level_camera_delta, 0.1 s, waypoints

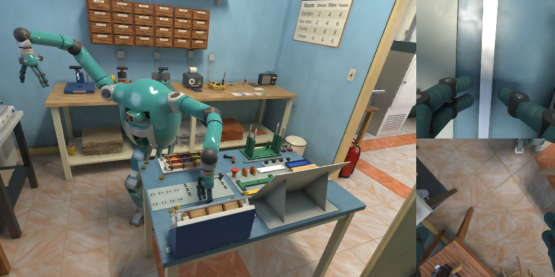R -909 398 1291, 0 100 0, 97 0 -25, 126, tips 0 -75 146, 12 74 147, -12 74 147. L 52 751 858, -1 100 0, 43 0 -90, 26, tips 0 22 145, 12 -21 147, -12 -21 146. Base. Camera 805, 4 45 89, 100 -9 0

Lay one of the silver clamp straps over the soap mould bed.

R500499500500500500500 L501534500499498500501t500500500i500500500m500499500 B500500500
